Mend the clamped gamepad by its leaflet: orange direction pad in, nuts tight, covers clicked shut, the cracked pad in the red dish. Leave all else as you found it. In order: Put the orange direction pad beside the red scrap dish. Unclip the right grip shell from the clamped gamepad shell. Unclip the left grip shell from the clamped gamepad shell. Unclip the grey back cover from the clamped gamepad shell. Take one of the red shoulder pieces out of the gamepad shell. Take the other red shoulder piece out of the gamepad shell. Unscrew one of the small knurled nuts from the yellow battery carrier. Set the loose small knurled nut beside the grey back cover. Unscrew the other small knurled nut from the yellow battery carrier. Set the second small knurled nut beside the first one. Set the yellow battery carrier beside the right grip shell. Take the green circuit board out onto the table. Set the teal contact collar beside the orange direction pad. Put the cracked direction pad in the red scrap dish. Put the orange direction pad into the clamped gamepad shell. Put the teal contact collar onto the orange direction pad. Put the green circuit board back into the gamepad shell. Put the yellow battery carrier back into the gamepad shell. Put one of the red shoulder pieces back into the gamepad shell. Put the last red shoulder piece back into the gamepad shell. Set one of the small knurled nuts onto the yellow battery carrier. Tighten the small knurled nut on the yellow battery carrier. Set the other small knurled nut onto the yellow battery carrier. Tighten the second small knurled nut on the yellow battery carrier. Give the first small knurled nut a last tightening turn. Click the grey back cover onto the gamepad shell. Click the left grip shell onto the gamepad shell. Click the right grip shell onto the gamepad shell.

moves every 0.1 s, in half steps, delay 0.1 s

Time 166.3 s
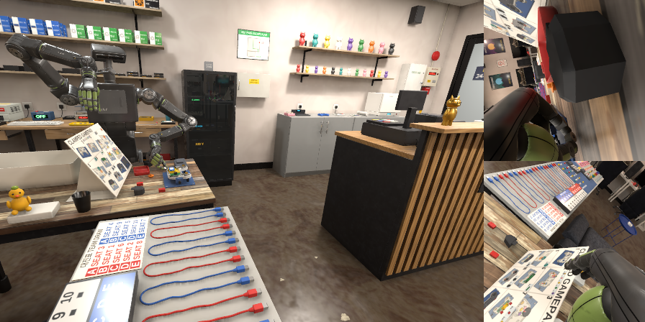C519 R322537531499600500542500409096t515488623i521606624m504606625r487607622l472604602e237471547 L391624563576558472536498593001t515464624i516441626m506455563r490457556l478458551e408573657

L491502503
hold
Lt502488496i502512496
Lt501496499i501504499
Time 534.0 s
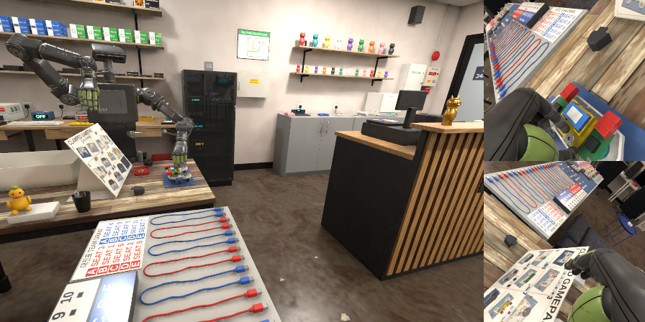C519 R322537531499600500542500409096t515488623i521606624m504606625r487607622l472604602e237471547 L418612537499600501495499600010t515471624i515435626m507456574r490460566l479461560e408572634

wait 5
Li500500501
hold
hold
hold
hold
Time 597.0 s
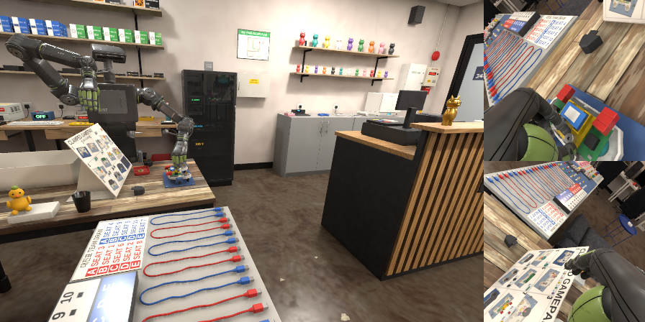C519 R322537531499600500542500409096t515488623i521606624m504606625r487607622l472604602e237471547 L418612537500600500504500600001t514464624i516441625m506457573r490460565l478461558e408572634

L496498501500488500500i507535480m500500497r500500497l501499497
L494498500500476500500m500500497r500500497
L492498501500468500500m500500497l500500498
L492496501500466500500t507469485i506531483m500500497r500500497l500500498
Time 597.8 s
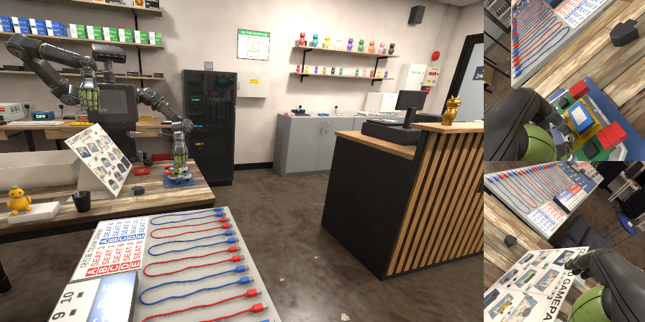C519 R322537531499600500542501409096t515488623i521606624m504606625r487607622l472604602e237471547 L419612537499600500468500595000t509462623i516443625m506456566r490460558l479459553e407575635

L494496502500466500500t511480492i504521491r500499499l500499499
L494496502500466500500m500499498l500499499
L494496502500466500500t512481493i504520492r499499499
L494496500500468500500t510485495i503517494
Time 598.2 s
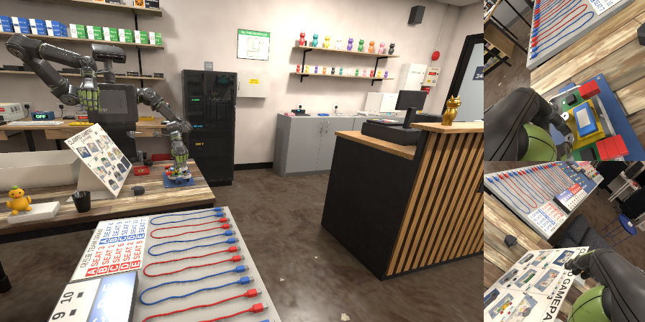C519 R322537531499600500542500409096t515488623i521606624m504606625r487607622l472604602e237471547 L419612537499600501446499584000t510462623i516442625m506456563r490459557l478458551e404577633

L492496501500478500500t503494499i500507498r500499500
Lt498501500i495499500m500501501r501500501
Lt499503499i498498499
Lt501504500i499497499r500501500
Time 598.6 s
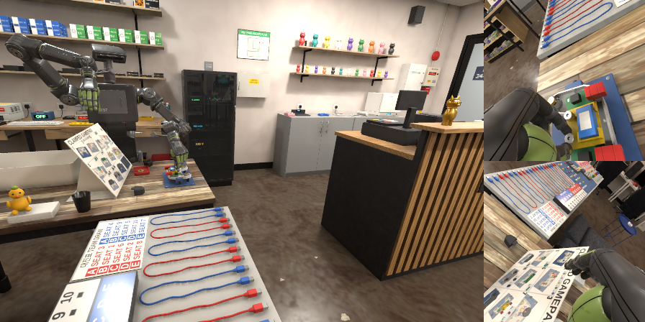C519 R322537531499600500542500409096t515488623i521606624m504606625r487607622l472604602e237471547 L418612537499600501436499577000t508463623i516440626m506456563r491458557l478458551e402579631

Ll500500501
hold
hold
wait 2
L500496500
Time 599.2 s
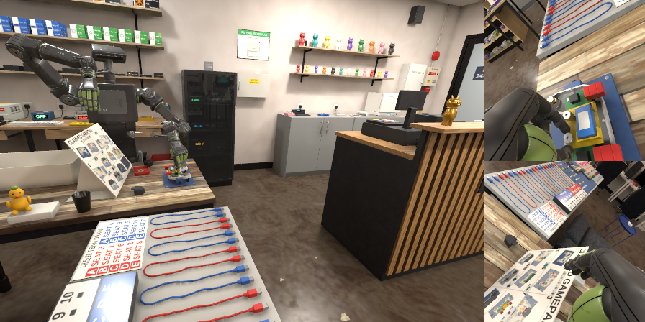C519 R322537531499600500542500409096t515488623i521606624m504606625r487607622l472604602e237471547 L418612537499600501436499577005t509466623i516438625m506456564r490459557l478458552e402579631

hold
Lt502502500i500501500m500500502r500500502l500501501
L498496501t504502501i500500501m500502504r500501504l501503503
Lt504502501m500500507l500501503
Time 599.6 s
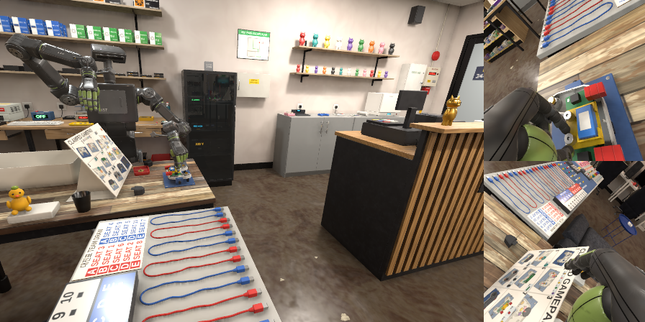C519 R322537531499600500542500409096t515488623i521606624m504606625r487607622l472604602e237471547 L418612537499600501436499577006t510467623i516438625m506457565r490459558l478459552e402579631

Lt503502501i499499500m500500505r500501506l501502504
L501496502500518500500t502503501i499498500m500500504l501502503
L506498504500556500500m500500502r500499503l501501503
L508498506500584500500t502502500m500500502r500500502
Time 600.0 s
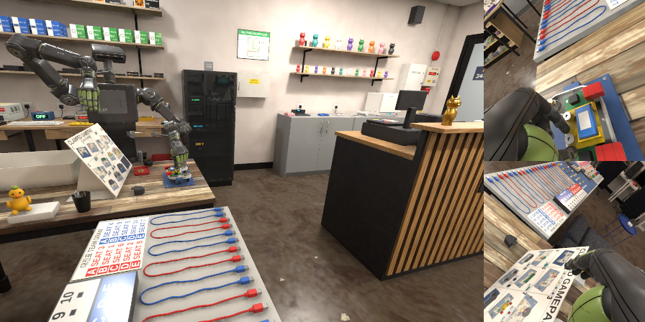C519 R322537531499600500542500409096t515488623i521606624m504606625r487607622l472604602e237471547 L418612537499600501445498583009t514470624i515436625m506458571r491460564l479462557e403578631

L506498500500590500500t501501500m500500502
L501498496500592500500t501497499i501503499m500499502l500500502
L494498496500594500500t500492498i501508498m500499501r499499500l500499500
L491496499498580501500t501487497i502511497m500500497r500500497l500499498
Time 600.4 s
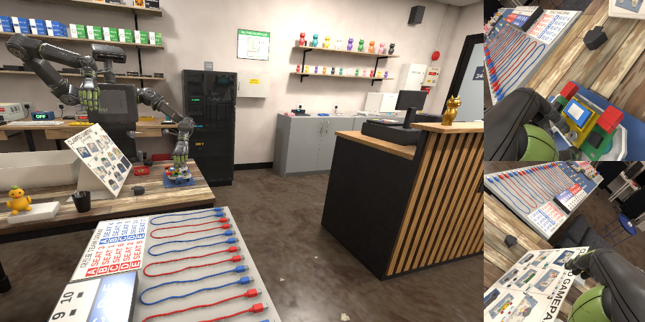C519 R322537531499600500542500409096t515488623i521606624m504606625r487607622l472604602e237471547 L420612537500600501509499600008t515470624i516437625m506457573r491460565l479461559e409571634

L492496501498544501500t501486496i502513496r500500497l501500497
L494496502500498500500t501489497m500500497r500500497l501500497
L493496504500450500500t502489497i502511496m500500497r500500497e489526523
L493496504500416500500m500500497r500500497l500500498e471552527
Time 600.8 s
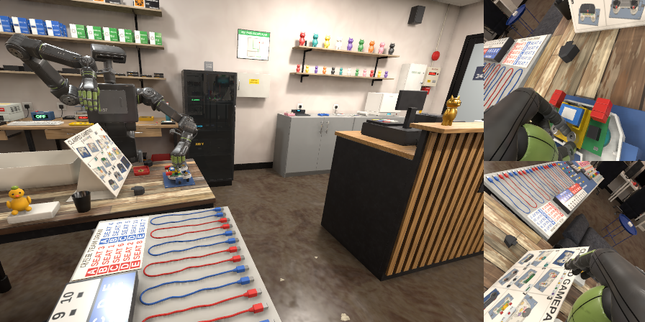C519 R322537531499600500542501409096t515488623i521606624m504606625r487607622l472604602e237471547 L419611537500600501528499596000t514464623i516441624m507457570r490460562l479461556e409569630

L493496504500402500500i502512496m500500497r500500497l500500498e465552516
L493496504500400500500t505489497m500500497r500500497l500500498e466542501
L492496503499398498500m500500497l500499498
L494496502499404498500t504493498i501509497m500500498
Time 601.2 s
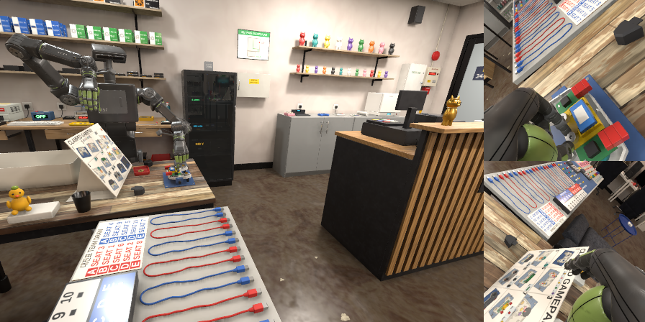C519 R322537531499600500542500409096t515488623i521606624m504606625r487607622l472604602e237471547 L419612538499600502459498591000t512462623i516441624m507457566r490460559l479460553e403579633

L494496502499442498500t502499499i500502499m500500501r500500501l500500501
L497496503499490498500t501502500i500498500m500500502
L501496502499544498500t502503500i500497500
L504498501500582500500
